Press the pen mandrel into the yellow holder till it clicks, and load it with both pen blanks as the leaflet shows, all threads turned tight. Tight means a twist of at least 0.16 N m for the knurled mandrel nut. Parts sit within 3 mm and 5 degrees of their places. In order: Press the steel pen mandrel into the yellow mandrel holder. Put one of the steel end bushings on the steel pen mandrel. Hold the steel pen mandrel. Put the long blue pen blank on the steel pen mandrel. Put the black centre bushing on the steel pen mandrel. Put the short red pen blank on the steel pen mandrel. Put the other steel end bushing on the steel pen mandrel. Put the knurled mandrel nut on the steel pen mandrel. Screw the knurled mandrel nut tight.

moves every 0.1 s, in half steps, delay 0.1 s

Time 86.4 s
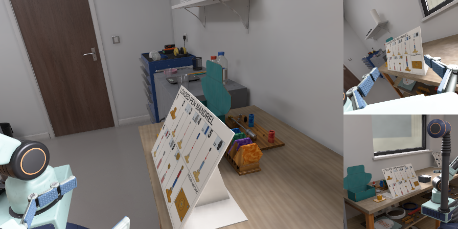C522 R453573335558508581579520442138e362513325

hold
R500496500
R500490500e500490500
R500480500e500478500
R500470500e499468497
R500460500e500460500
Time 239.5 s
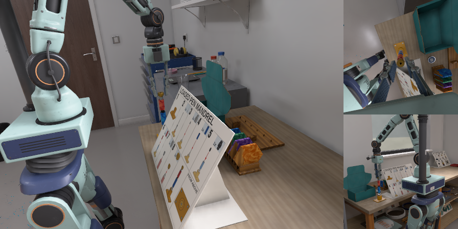C522 R477565479500600499595500530032e426438436

R500500500502390501500
R500500500500390500500
R500500500500390500500
R500500500500388500500
R501500498501390498500
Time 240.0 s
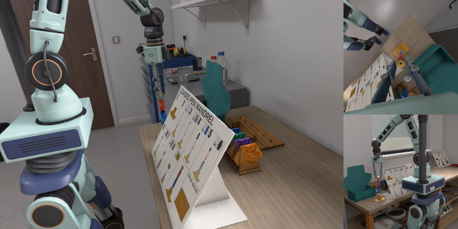C522 R477565479500600499531501595032e428438433

R500500500501390498500
R500500500500388500500
R500500500500390500500
R500500500500392500500
R500500500500392500500e517504482
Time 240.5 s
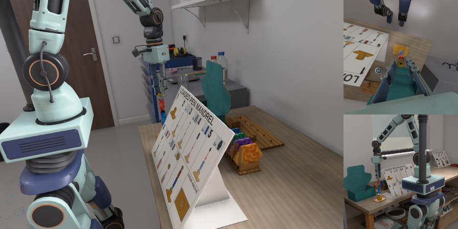C522 R477565479501600500425501566032e430438430

R500500500500388500500
R501500498500388500500
R500500500500388500500
R500500500500388500500
R500500500500390500500
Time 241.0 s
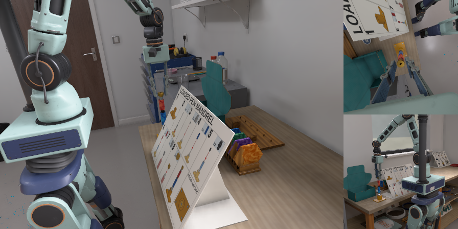C522 R477565479500600500405500469032e434439426

R500500500502388501500
R500500500502388501500
R501500498500388500500
R500500500500392500500
R500500500501392498500
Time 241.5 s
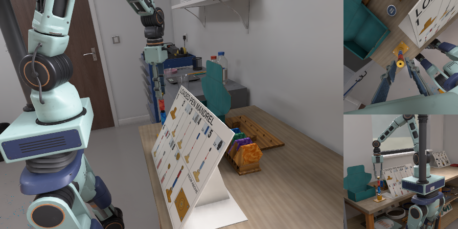C522 R477565479499600500479500402032e439441420

R500500500501414498500
R500500500500458500500
hold
R500500500500500500500
hold
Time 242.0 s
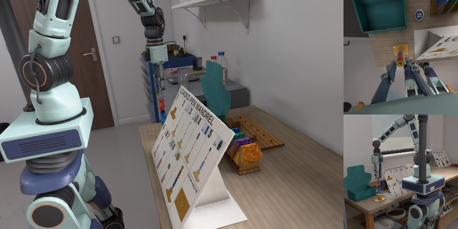C522 R477565479500600500538500407033e443443416

hold
R500500500500500500467
hold
hold
hold
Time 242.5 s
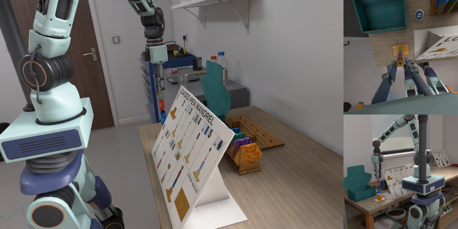C522 R477565479500600500538500408024e443443416

R501500498
hold
R501500498500526500500
R501500498500570500500
R501500498500600500500
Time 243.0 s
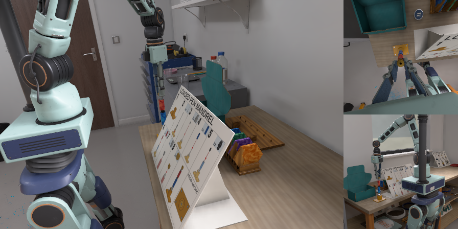C522 R477565479500600500531500405022e443443417

R501500498499610502500
R501500498499610502500
R501500498500610500500
R501500498498612499500
R501500498497610501500
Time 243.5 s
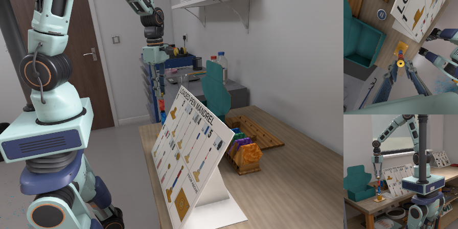C522 R477565479500600501445501416022e436440423

R501500498499610502500
R501500498499610502500
R501500498497612501500
R499500497497610501500
R499500497499610502500
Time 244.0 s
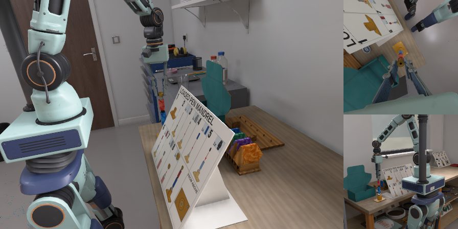C522 R477565479501600501401500517022e432439428

R499500497499610502500
R499500497499608502500
R498500499499610502500
R498500499499610502500
R498500499499612502500
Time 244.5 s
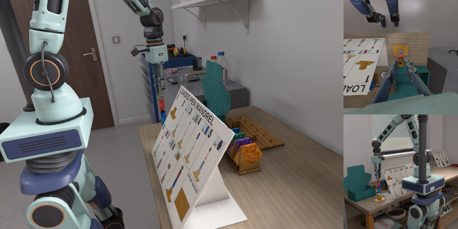C522 R477565479501600500455500589022e429438432

R498500499499612502500
R498500499499608502500
R500500500499610502500
R500500500499612502500
R498500499497612501500
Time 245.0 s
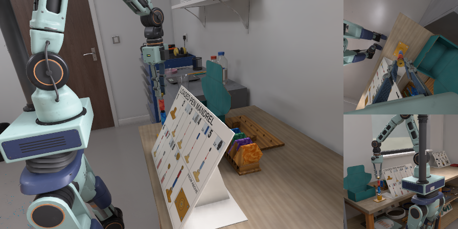C522 R477565479500600500563500578022e427438434

R498500499497610501500
R500500500499610502500
R500500500499610502500
R500500500499586502500
R500500500500540500500
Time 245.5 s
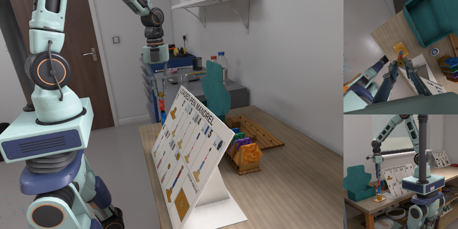C522 R477565479500600500599500484022e425438437

hold
hold
R500500500500500500510
hold
hold
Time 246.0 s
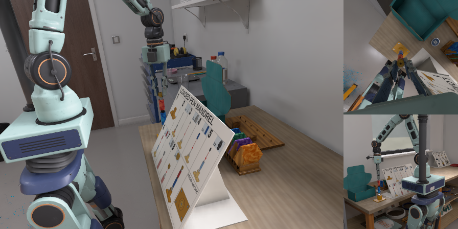C522 R477565479500600500594500467023e424438438

hold
R500500500500492500500
R500500500500454500500
R500500500500412500500e513500489
R500500500500392500500
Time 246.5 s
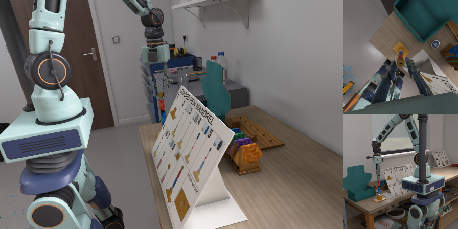C522 R477565479500600500598500480032e425438437

R500500500500390500500
R499500502500390500500
R500500500500392500500
R500500500502392501500
R500500500502390501500
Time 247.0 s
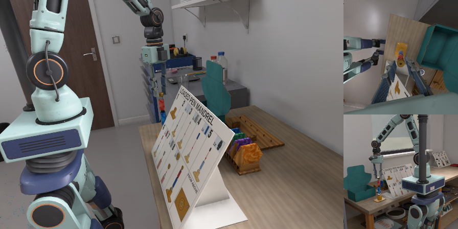C522 R477565479500600499567500574032e427438434

R500500500500390500500
R500500500500388500500
R500500500500388500500
R501500498500390500500
R500500500500390500500
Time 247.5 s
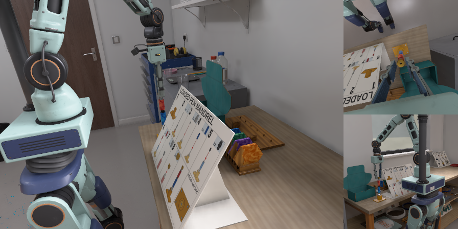C522 R477565479500600500469501595032e429438432

R500500500502392501500
R500500500502392501500
R501500498501390498500
R500500500501390498500
R500500500500388500500e518504480
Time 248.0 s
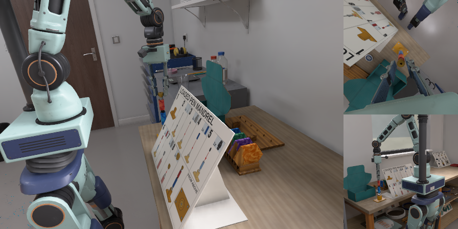C522 R477565479500600500402500522032e432438428

R500500500500390500500
R501500498500390500500
R500500500500390500500
R500500500500390500500
R500500500502388501500
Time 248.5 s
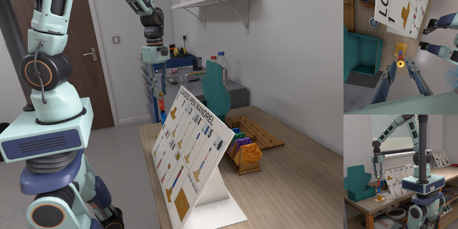C522 R477565479500600500433500426032e436440424

R500500500502392501500
R500500500501390498500
R500500500501396498500
R500500500500436500500e523512478
R500500500500478500500
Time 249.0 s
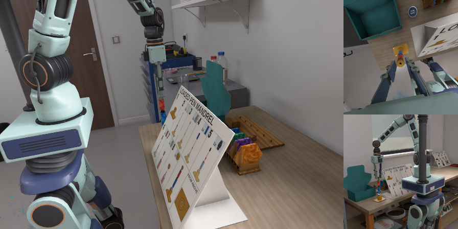C522 R477565479500600500529500404032e442442417

hold
R500500500
R501500498500502500467
hold
R500500500
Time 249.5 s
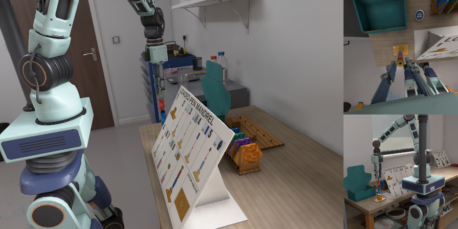C522 R477565479500600500538500408032e444443416

hold
hold
hold
R501500498500508500500
R501500498500544500500
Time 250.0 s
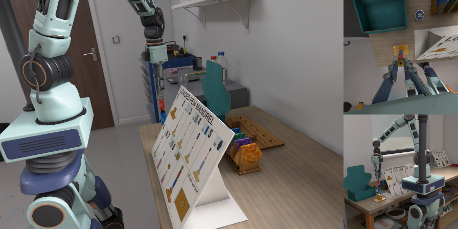C522 R477565479500600500538500407022e444443416

R501500498499582502500
R501500498499600502500
R501500498500602500500
R501500498498600499500
R501500498498600499500
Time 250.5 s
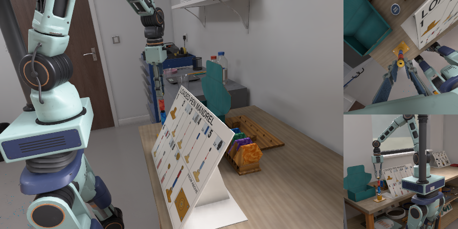C522 R477565479500600501469501405022e439441421

R501500498498602499500
R501500498499604502500
R501500498499602502500
R501500498497602501500
R501500498497602501500
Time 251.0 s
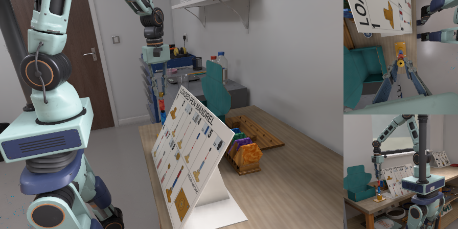C522 R477565479500600501404501471022e434439426

R501500498499602502500
R499500497499602502500
R499500497499600502500
R499500497499602502500
R498500499499600502500
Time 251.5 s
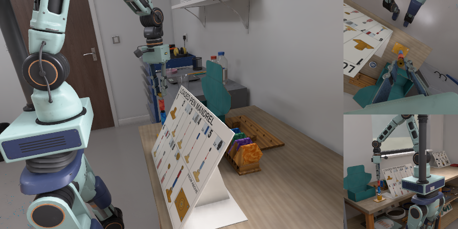C522 R477565479501600501422500563022e430438430

R500500500499602502500
R500500500499602502500
R498500499499604502500
R498500499499602502500
R498500499499600502500
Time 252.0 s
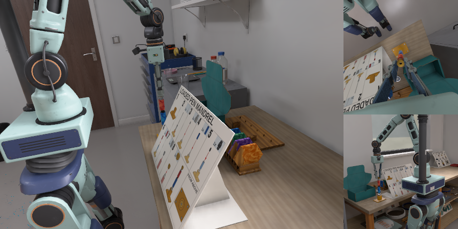C522 R477565479500600500507500600022e428438433

R500500500499600502500
R500500500498582499500
R498500499498566499500
R500500500499558502500
R500500500499556502500
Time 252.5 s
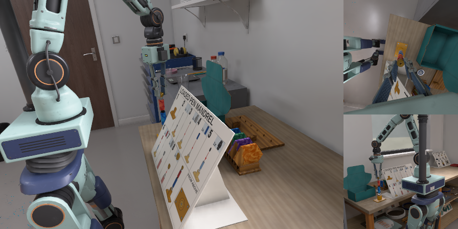C522 R477565479500600500577500563022e426438435

R500500500500556500500
R500500500500554500500
R500500500500532500500
R500500500500514500500
hold
